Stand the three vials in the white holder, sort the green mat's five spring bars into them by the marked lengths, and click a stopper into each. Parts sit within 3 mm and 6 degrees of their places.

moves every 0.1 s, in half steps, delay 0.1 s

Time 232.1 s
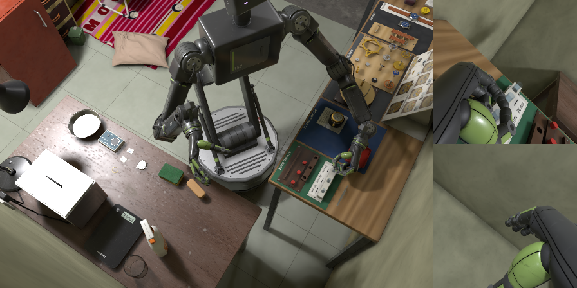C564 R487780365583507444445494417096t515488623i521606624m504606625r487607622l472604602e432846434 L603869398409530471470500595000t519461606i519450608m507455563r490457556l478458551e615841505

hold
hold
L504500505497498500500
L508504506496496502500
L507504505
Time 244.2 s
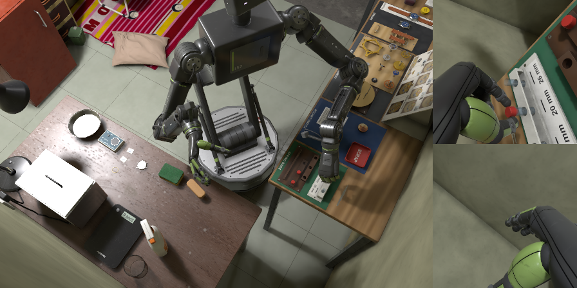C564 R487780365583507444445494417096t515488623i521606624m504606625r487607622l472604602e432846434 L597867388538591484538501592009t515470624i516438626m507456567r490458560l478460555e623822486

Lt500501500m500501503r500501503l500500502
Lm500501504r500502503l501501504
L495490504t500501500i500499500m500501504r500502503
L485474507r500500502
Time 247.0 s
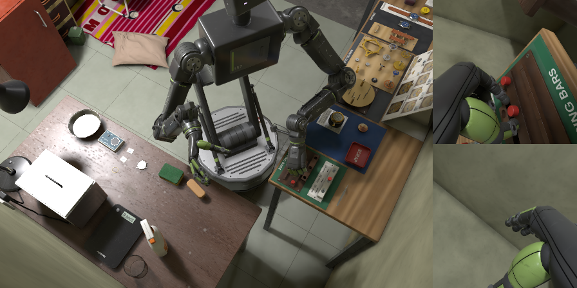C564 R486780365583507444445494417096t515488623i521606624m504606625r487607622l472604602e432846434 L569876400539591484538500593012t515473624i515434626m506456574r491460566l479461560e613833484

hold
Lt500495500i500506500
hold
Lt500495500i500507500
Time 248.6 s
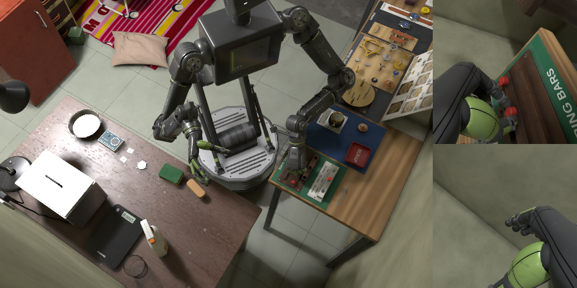C564 R486780365583507444445494417096t515488623i521606624m504606625r487607622l472604602e432846434 L568876399539591484538500593004t515467625i516441626m506456568r490460559l479461554e613833484

L518454503499500502500
L544446507m500500497l500499499
L572450512
L594458512t501490497m500500497r500499499l500499499
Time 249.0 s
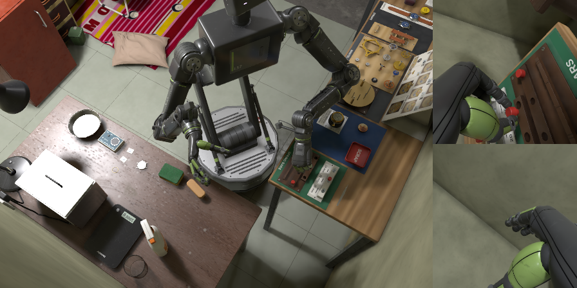C564 R486780365583507444445494417096t515488623i521606624m504606625r487607622l472604602e432846434 L575868400538591483538501593004t515468625i516441626m506456565r490460557l479460552e617829485

L600468511e553454547
L596482506
L590496500500502500500m500499500r499498499l500499499
L566508493
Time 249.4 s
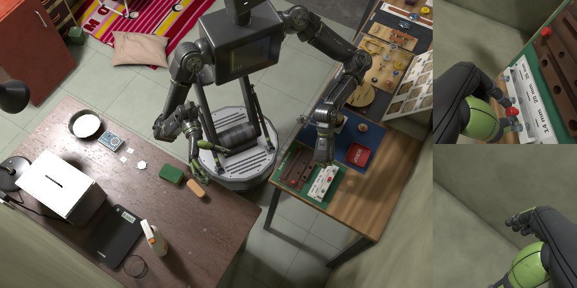C564 R487780365583507444445494417096t515488623i521606624m504606625r487607622l472604602e432846434 L596863402538591483538501593004t515467625i516441626m506456563r490459556l478460551e627820495

L543512491
L519508494
L506502499
hold
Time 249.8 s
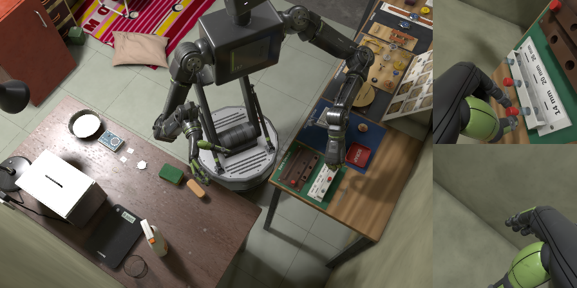C564 R487780365583507444445494417096t515488623i521606624m504606625r487607622l472604602e432846434 L604865400538591483539502592004t515467625i516441626m506455563r490457556l478459551e630819498

hold
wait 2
L496498502
hold
hold
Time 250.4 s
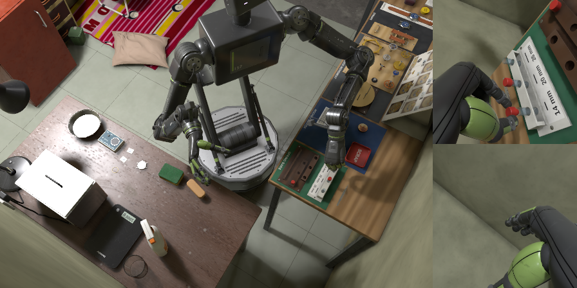C564 R487780365583507444445494417096t515488623i521606624m504606625r487607622l472604602e432846434 L603865400538591483539502592004t515467625i516441626m506455563r490457556l478459551e629819498

hold
L503500500
L504502498500498500500
L503504495
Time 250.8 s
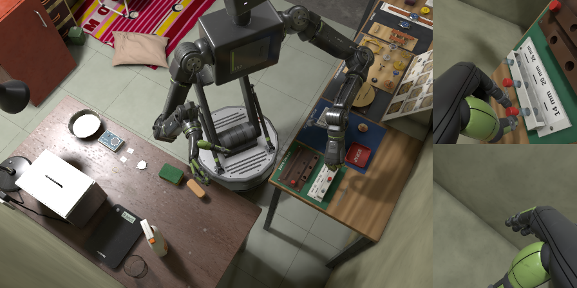C564 R487780365583507444445494417096t515488623i521606624m504606625r487607622l472604602e432846434 L604865400538591483538502592004t515467625i516441626m506455563r490457556l478459551e629819498

L502504497
L502506501
L500506503
L500504503
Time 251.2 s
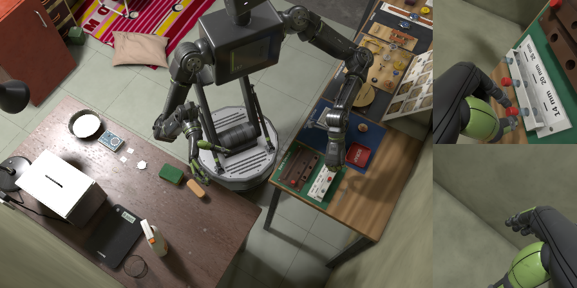C564 R487780365583507444445494417096t515488623i521606624m504606625r487607622l472604602e432846434 L604866399538591483538501593004t515467625i516441626m506455563r490457556l478459551e629819497

L499500502
hold
hold
Lt501493498i501508498
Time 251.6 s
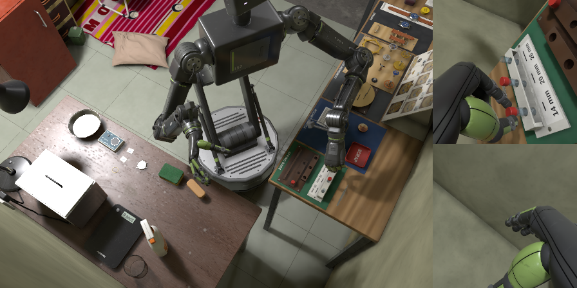C564 R487780365583507444445494417096t515488623i521606624m504606625r487607622l472604602e432846434 L604867399538591483538502593004t515467625i516441626m506455563r490457556l478459551e629820497

Lt500498499i500503499
Lt500501500i500499500
Lt500503500i500497500
Lt500505500i499495500
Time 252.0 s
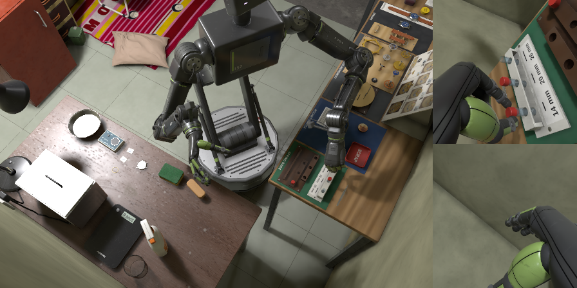C564 R487780365583507444445494417096t515488623i521606624m504606625r487607622l472604602e432846434 L604867399538591483538501593006t515469625i515440626m506455563r490457556l478459551e629820497

Lt500506500i499492499m500501505r500502504l500500503
Lt500502500i499495499m500500505r500501504l500501503
Lm500501505r500502507l501502506
L499494502t500499500i500499500l501501503
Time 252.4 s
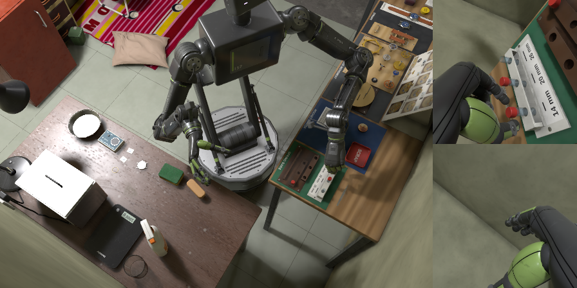C564 R487780365583507444445494417096t515488623i521606624m504606625r487607622l472604602e432846434 L604867399538591483538502593014t515473625i515433625m506455568r490459560l478460554e629820497

L488480499m500502505r500500504
L472468495m500501505r500500502l500500502
L439482486m500500505r500500502
L412506480r500500502
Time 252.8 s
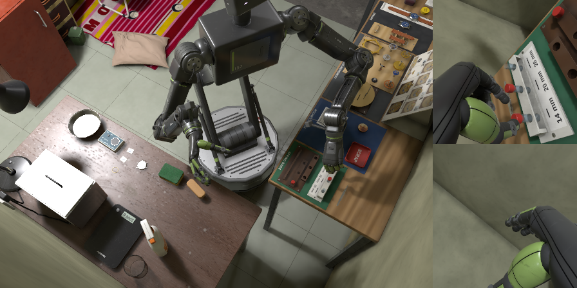C564 R487780365583507444445494417096t515488623i521606624m504606625r487607622l472604602e432846434 L598863397538591483538502593013t515473625i515433625m506457573r490459564l478460557e627820493

L395520475r500500502l501500502
L394520477501500498500e444528437
L394520477e442524437
L400518476
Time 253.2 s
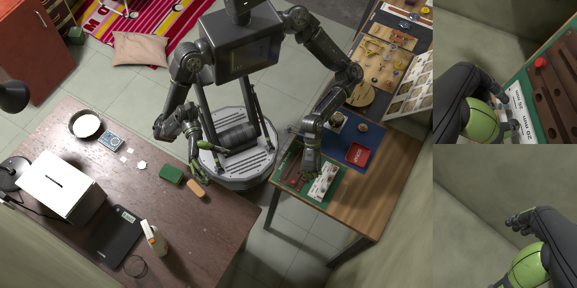C564 R486780365583507444445494417096t515488623i521606624m504606625r487607622l472604602e432846434 L575868392539591484538500593013t515473625i515433625m506456574r490459566l479460559e615827480

L415518482
L438512488
L469506495
L492500501
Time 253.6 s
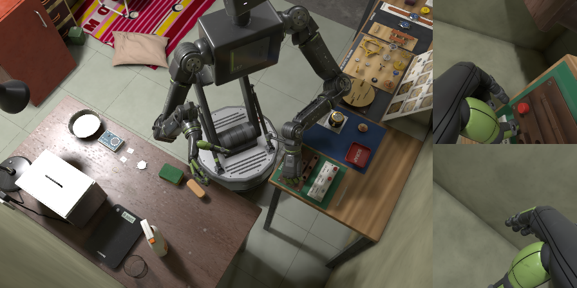C564 R486780365583507444445494417096t515488623i521606624m504606625r487607622l472604602e432846434 L562871388539591484538500593013t515473625i515433625m506456574r490459566l479460559e607830473

hold
hold
hold
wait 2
L502498501
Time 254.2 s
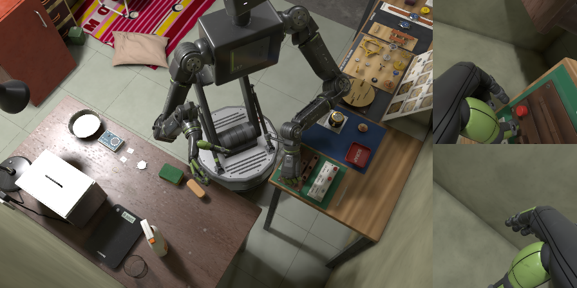C564 R486780365583507444445494417096t515488623i521606624m504606625r487607622l472604602e432846434 L562871388539591484538500593013t515473625i515433625m506456574r490459566l479460559e606831473

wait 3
L502508504i500502500
L502518504
L502524504
L500522503
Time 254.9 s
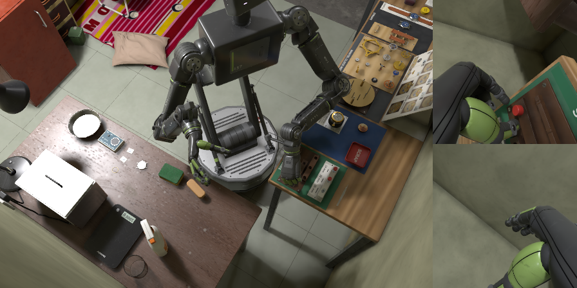C564 R486780365583507444445494417096t515488623i521606624m504606625r487607622l472604602e432846434 L562874389539591484538500593013t515473625i515434625m506456574r490459566l479460559e606831474

L500512503
hold
hold
Lt500494500i500505500
hold
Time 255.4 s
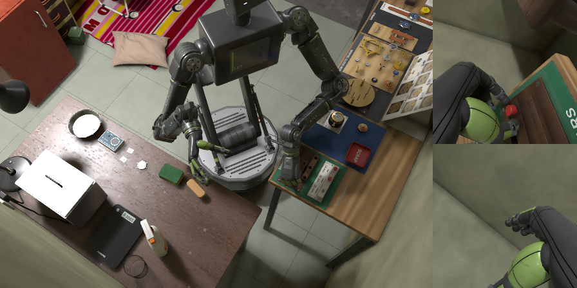C564 R486780365583507444445494417096t515488623i521606624m504606625r487607622l472604602e432846434 L562876389539591484538500593011t515472625i515435626m506456574r490459566l479460559e605833474

Li500505500
Lt500495500i501506500
Lt500497500i500501500
Lt501496498i501505498m500500499r500500499
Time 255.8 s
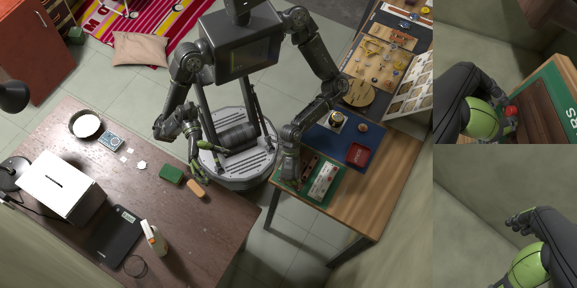C564 R486780365583507444445494417096t515488623i521606624m504606625r487607622l472604602e432846434 L562876389539591484538500593004t515467625i515439626m506456574r490459566l479460559e605833474

Lt501492497i501509497m500500497r500500497l500500498
hold
Lt500491498m500500497r500500497l501500497
L500498503m500500497r500500497
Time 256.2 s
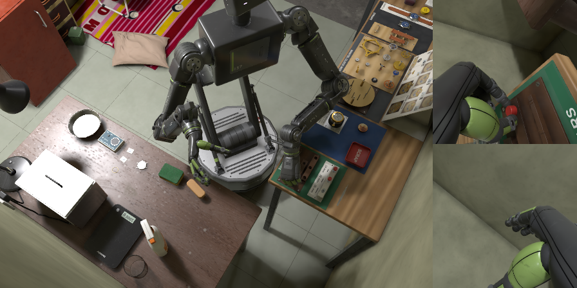C564 R486780365583507444445494417096t515488623i521606624m504606625r487607622l472604602e432846434 L562876389539591484538500593003t515466624i516440626m506456571r490459563l479460557e605833474

Lm500500497l501499498
Lm500500497r500500497l500500498
hold
L503488502i501509497m500500497r500500497l500500498
L507468500
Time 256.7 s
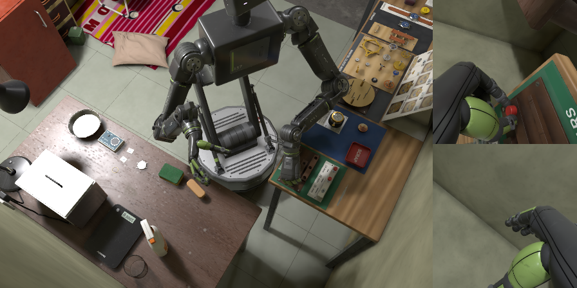C564 R486780365583507444445494417096t515488623i521606624m504606625r487607622l472604602e432846434 L562876389539591484538500593003t515466624i515440626m506456568r490460560l479460554e605832474

L525458493
L551460482t501492497m500500497r500499498l500499498
L573468476
L583468473e536464508
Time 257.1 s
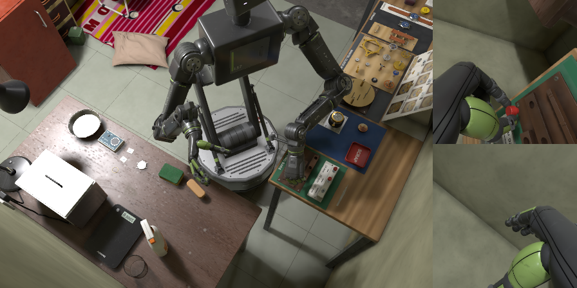C564 R486780365583507444445494417096t515488623i521606624m504606625r487607622l472604602e432846434 L567870387539591484538500593003t515466624i516440625m507456566r490459558l478460553e608829474

L579472475m500499498r500499499l500499499e531466507
L573474476e525470506
L558486480
L542498485r499499499
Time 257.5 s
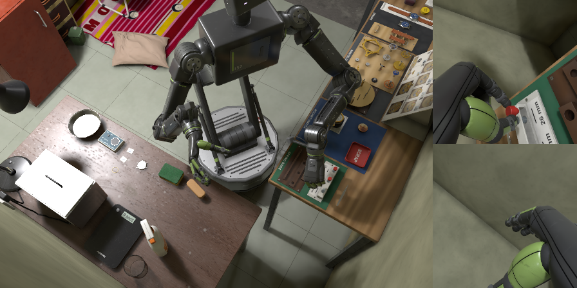C564 R487780365583507444445494417096t515488623i521606624m504606625r487607622l472604602e432846434 L586864380538591484538501593004t515467624i516441625m507455562r490458557l478458551e616821475

L524506490497502500500
hold
L500500503500500500500
hold
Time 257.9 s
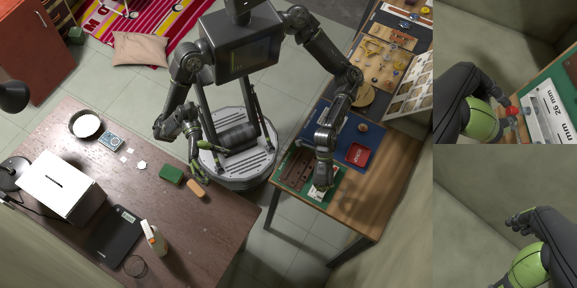C564 R487780365583507444445494417096t515488623i521606624m504606625r487607622l472604602e432846434 L590864378538591483539502592004t515467624i516441625m507455562r489457556l478458551e616821476

hold
L500500500
L502502497
L502504497
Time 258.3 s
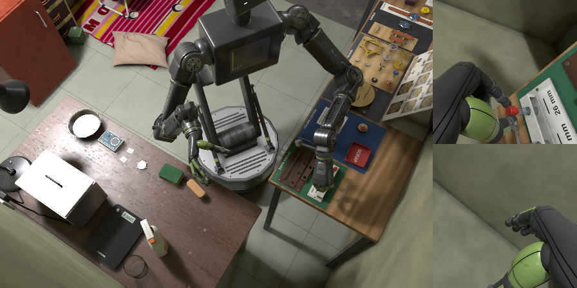C564 R486780365583507444445494417096t515488623i521606624m504606625r487607622l472604602e432846434 L590865378538591483538501592004t515467624i516441625m507455562r489457556l478458551e616821475

L503504500
L502506501
L500506503
hold
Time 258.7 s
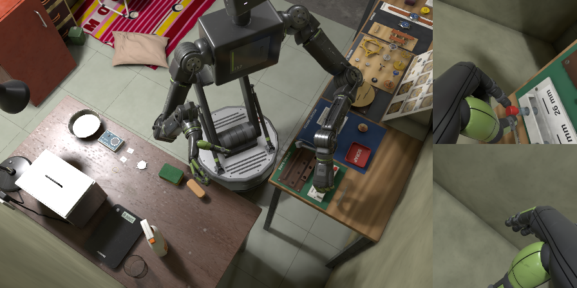C564 R487780365583507444445494417096t515488623i521606624m504606625r487607622l472604602e432846434 L590866377538591483538501592004t515467624i516441625m507455562r489457556l478458551e615821475

L500500503
Lt502491498
hold
Lt502494498i501506498
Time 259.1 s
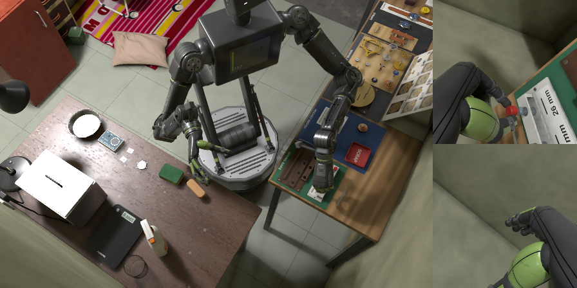C564 R487780365583507444445494417096t515488623i521606624m504606625r487607622l472604602e432846434 L590867377538591483538501592004t515467624i516441625m507455562r489457556l478458551e615822475

Lt500498499i500502499
Lt499501500i500499500
Lt499503500i500497500
Lt499504500i499496500
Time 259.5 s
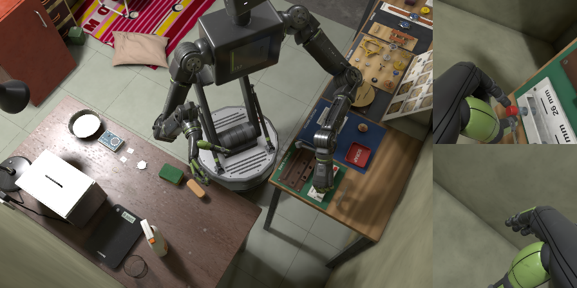C564 R487780365583507444445494417096t515488623i521606624m504606625r487607622l472604602e432846434 L590867377538591483538501592006t515468624i515439625m507455562r489457556l478458551e615822476

hold
Lt500502500i500497500m500500502r500502502l500501501
Li500498500m500502507r500502506l501502505
L500494503t500502500i500498500m500501505r500500505l500501503
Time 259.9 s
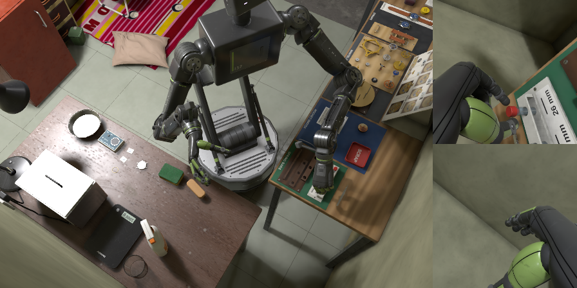C564 R487780365583507444445494417096t515488623i521606624m504606625r487607622l472604602e432846434 L590867377538591483538501592011t515471624i515435625m507455565r490459558l478459552e615822476

L497474508m500501508r500500503l501502506
L492456514i500499500r500500502
L484456526m500500505
L479468534r500500502
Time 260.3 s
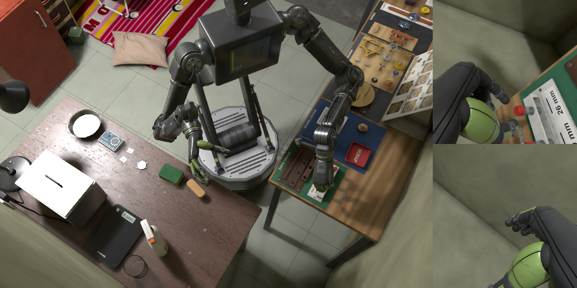C564 R487780365583507444445494417096t515488623i521606624m504606625r487607622l472604602e432846434 L589861379538591483538501592013t515473624i515433625m507457572r490459562l478461558e616820476

L484482526m499500502r500500502l500500502
hold
Lr500500502
hold
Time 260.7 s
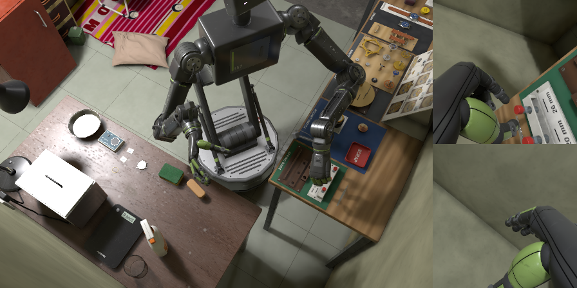C564 R486780365583507444445494417096t515488623i521606624m504606625r487607622l472604602e432846434 L586858383538591483538501592013t515473624i515433625m506457574r490459564l478461560e618820477

Lt501500500l501500500
Lt515495500i499489501m500500505r500500502
Lt540476492i501461497m499489532r500503515l501500504
Lt550457477i506439484m497446551r497477547l497492529
Lt537443461i507439473m498402530r492427549l487460544
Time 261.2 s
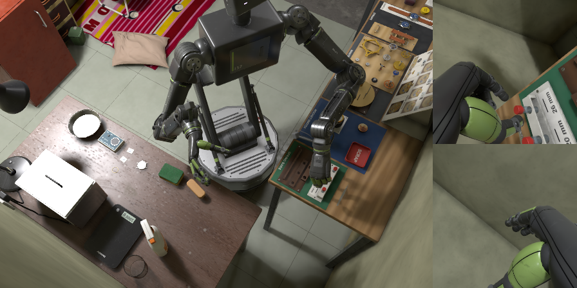C564 R487780365583507444445494417096t515488623i521606624m504606625r487607622l472604602e432846434 L586858383538591483538501592015t541462622i515409626m505454593r490462574l479461562e618820477

Lt504441455i509461475m500401496r493395515l479424525
Lt493463469i507482484l481428501
Lt486481485i505493493l494456485
Lt492496499m500494494r500490490l500486490
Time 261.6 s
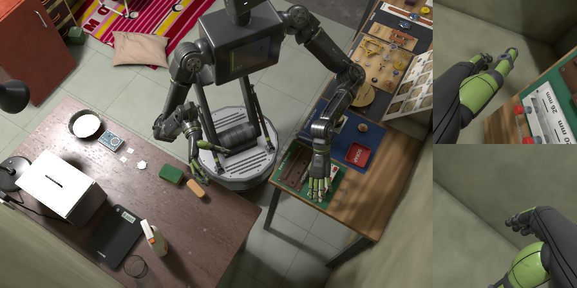C564 R487780365583507444445494417096t515488623i521606624m504606625r487607622l472604602e432846434 L586858383538591483538501592030t564401576i524359600m504352608r482365607l460395599e618820477

L500498503499498502500t495498500m500498498l502493494
L503502500495490504500
L505506496491482506500l500496496
L505510493485476507500
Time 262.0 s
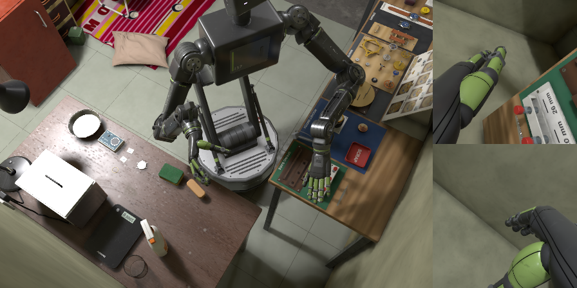C564 R487780365583507444445494417096t515488623i521606624m504606625r487607622l472604602e432846434 L587859383537591483534504594030t555396574i527356597m505346602r482355597l461378587e617822478

L507512490483470507500
L507512490481468509500
L509512491480466511500
L509512491480466511500e478528499
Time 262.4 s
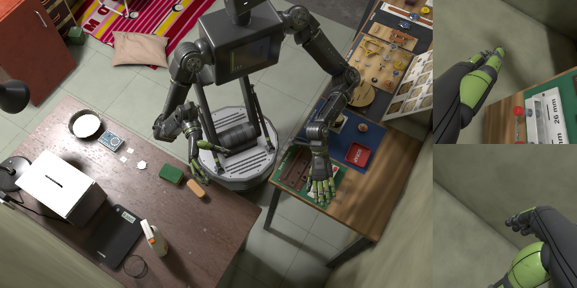C564 R487780365583507444445494417096t515488623i521606624m504606625r487607622l472604602e432846434 L588861380536591480515515598030t555396574i527356597m505346602r482355597l460377585e614827479

L509514491481466509500e477526498
L507514490481468509500
L506514492483468510500
L509512491483466510500
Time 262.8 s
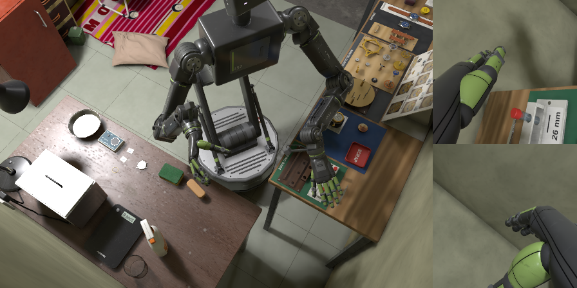C564 R487780365583507444445494417096t515488623i521606624m504606625r487607622l472604602e432846434 L590865378534591477489529595030t555396574i527356597m505346602r482355597l460377585e609833479

L507512490481466509500
L507514490481468509500
L507514490481468509500
L509516491481466506500
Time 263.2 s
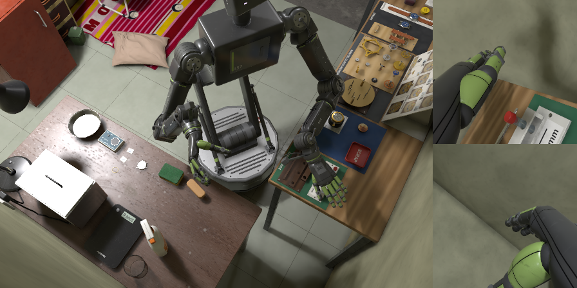C564 R486780365583507444445494417096t515488623i521606624m504606625r487607622l472604602e432846434 L591868375533590473460540583030t555396574i527356597m505346602r482355597l460377585e600840477

L510518492482466505500
L510520492482466505500e461508482
L512522494482466502500
L515528493482466495500
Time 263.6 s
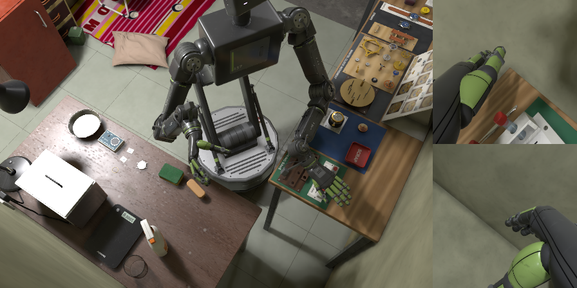C564 R486780365583507444445494417096t515488623i521606624m504606625r487607622l472604602e432846434 L594873372537588470439547564030t555396574i527356597m505346602r482355597l460377585e591842473

L516534494485468490500
L512530496491474489500
L511522498495482489500
L507510500497490493500
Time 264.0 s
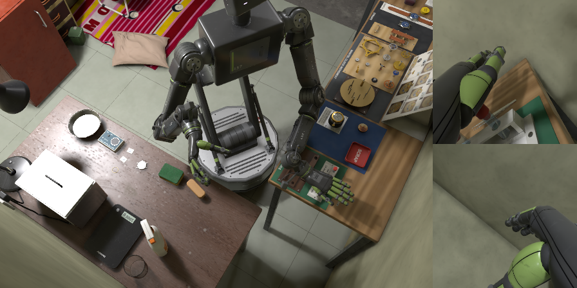C564 R486780365583507444445494417096t515488623i521606624m504606625r487607622l472604602e432846434 L597880371549582472431557545030t555396574i527356597m505346602r482355597l460377585e580842468

hold
hold
L502498504
L502502504
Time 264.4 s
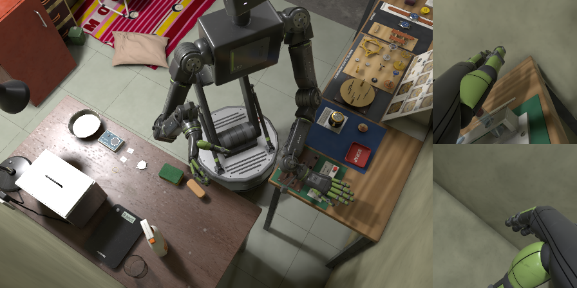C564 R486780365583507444445494417096t515488623i521606624m504606625r487607622l472604602e432846434 L598881371552581473431559543030t555396574i527356597m505346602r482355597l460377585e579841467

L501512506500500497500
L499524509
L497526508
L499522504e494494491
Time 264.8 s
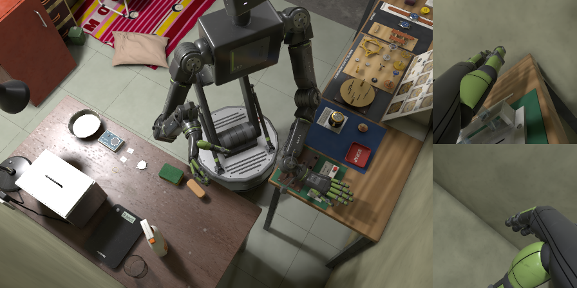C564 R486780365583507444445494417096t515488623i521606624m504606625r487607622l472604602e432846434 L598884372553580473432559543030t555396574i527356597m505346602r482355597l460377585e578842468

L500520503e496490488
L505524503e494492491
L504524505
hold
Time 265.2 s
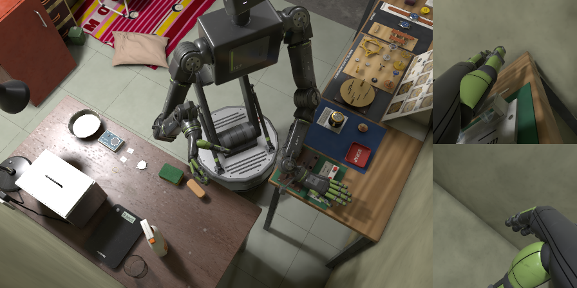C564 R486780365583507444445494417096t515488623i521606624m504606625r487607622l472604602e432846434 L597886372553580472432560542030t555396574i527356597m505346602r482355597l460377585e578840466

hold
L504500505
L506482509
L519472525500498497500
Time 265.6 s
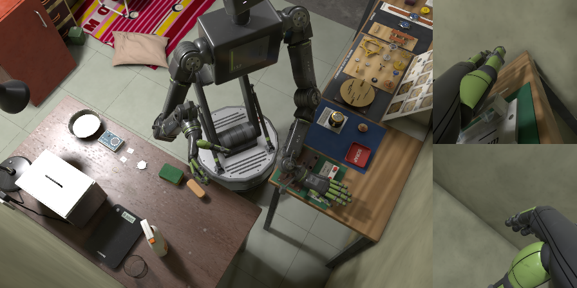C564 R486780365583507444445494417096t515488623i521606624m504606625r487607622l472604602e432846434 L597885372552581473431558543030t555396574i527356597m505346602r482355597l460377585e580841467

L528472544
L534486556
L532500552
L521514532501498498500t503501500
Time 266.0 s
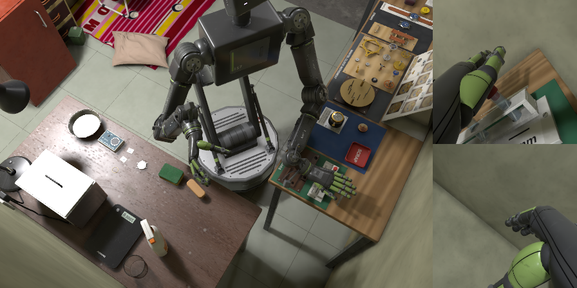C564 R486780365583507444445494417096t515488623i521606624m504606625r487607622l472604602e432846434 L603881380553580473432559542030t555396574i527356597m505346602r482355597l460377585e590845476

L508524513
L500526500t500499500
L500520500
L500522503t499500500
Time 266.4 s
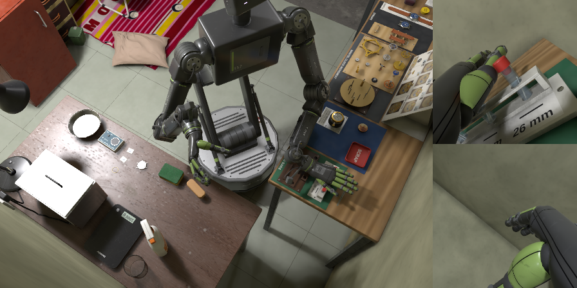C564 R486780365583507444445494417096t515488623i521606624m504606625r487607622l472604602e432846434 L605885383554580474432560542030t557397574i527356597m505346602r482355597l460377585e589845477

L499528504t499500500
L502528504
Lt499500500
Lt501500500
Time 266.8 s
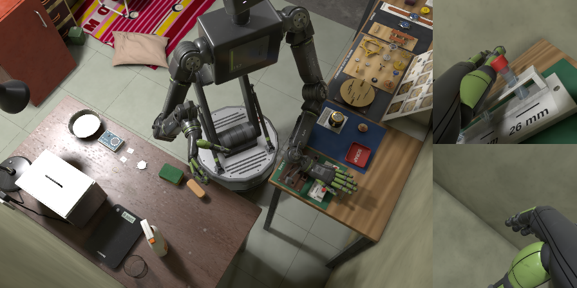C564 R486780365583507444445494417096t515488623i521606624m504606625r487607622l472604602e432846434 L604886383553580473431559542030t555396574i527356597m505346602r482355597l460377585e588845477

L504528505
hold
L504530505
L504536505t499500500
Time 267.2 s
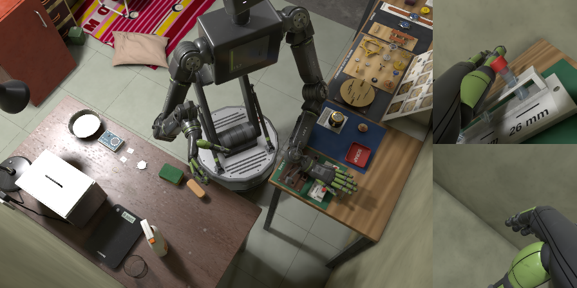C564 R486780365583507444445494417096t515488623i521606624m504606625r487607622l472604602e432846434 L604886383553581473431559542030t556396574i527356597m505346602r482355597l460377585e588846477

L504540505
hold
Lt499500500
hold
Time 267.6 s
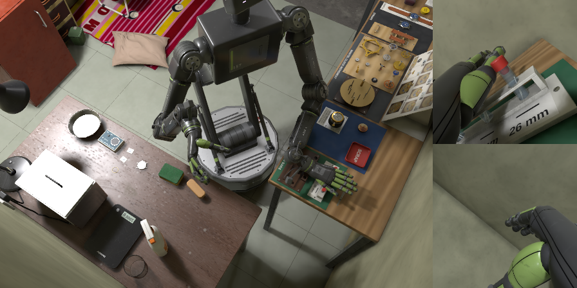C564 R486779366583507444445494417096t515488623i521606624m504606625r487607622l472604602e432846434 L604886383552581473431559542030t555396574i527356597m505346602r482355597l460377585e588846477

hold
L504542505
L504546505
Le491502496
Lt502500501
